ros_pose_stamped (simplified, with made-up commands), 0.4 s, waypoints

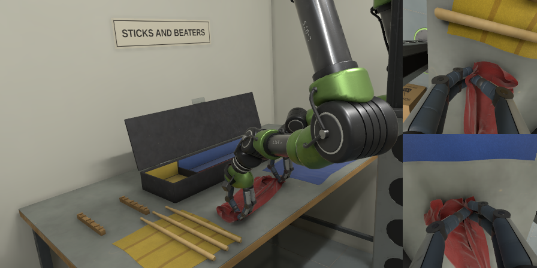R 352 -139 830, 0 0 -100, -100 -4 0, 0, tips 0 -7 145, 12 5 146, -12 4 147. L 290 164 832, 0 0 -100, 99 12 0, 0, tips 0 7 146, 12 -3 147, -12 -4 147. Base. Camera -289 822 1295, 72 -65 -24, -68 -73 -8
right_pose: {position: {x: 0.3525, y: -0.1395, z: 0.8299}, orientation: {x: -0.720, y: 0.694, z: 0.001, w: 0.000}}
right_gripper: {position: 0.0000}
right_thumb: {thumb_x: 0.0000, thumb_y: -0.0073, thumb_z: 0.1452}
right_index: {index_x: 0.0115, index_y: 0.0048, index_z: 0.1463}
right_middle: {middle_x: -0.0115, middle_y: 0.0042, middle_z: 0.1465}
left_pose: {position: {x: 0.2904, y: 0.1638, z: 0.8323}, orientation: {x: 0.662, y: 0.750, z: -0.001, w: 0.000}}
left_gripper: {position: 0.0000}
left_thumb: {thumb_x: 0.0000, thumb_y: 0.0075, thumb_z: 0.1455}
left_index: {index_x: 0.0115, index_y: -0.0034, index_z: 0.1473}
left_middle: {middle_x: -0.0115, middle_y: -0.0039, middle_z: 0.1468}
base: {forward: 0.0000, left: 0.0000, turn_left: 0.000}

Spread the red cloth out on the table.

right_pose: {position: {x: 0.3643, y: -0.1497, z: 0.8686}, orientation: {x: -0.718, y: 0.696, z: 0.000, w: 0.000}}
right_gripper: {position: 0.0005}
right_thumb: {thumb_x: 0.0000, thumb_y: 0.0217, thumb_z: 0.1272}
right_index: {index_x: 0.0115, index_y: -0.0170, index_z: 0.1339}
right_middle: {middle_x: -0.0115, middle_y: -0.0188, middle_z: 0.1335}
left_pose: {position: {x: 0.3179, y: 0.1592, z: 0.8690}, orientation: {x: 0.660, y: 0.752, z: -0.002, w: 0.000}}
left_thumb: {thumb_x: 0.0000, thumb_y: -0.0215, thumb_z: 0.1273}
left_index: {index_x: 0.0115, index_y: 0.0220, index_z: 0.1328}
left_middle: {middle_x: -0.0115, middle_y: 0.0192, middle_z: 0.1335}
base: {forward: 0.0004, left: 0.0001, turn_left: 0.000}
